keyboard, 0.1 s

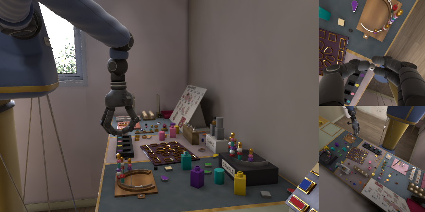R -155 253 935, 0 100 0, -85 1 -52, 5, tips 0 -16 158, 15 9 159, -15 15 160. Camera 393, 0 15 99, 100 1 0

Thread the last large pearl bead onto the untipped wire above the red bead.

> d2 r5 s23 x3
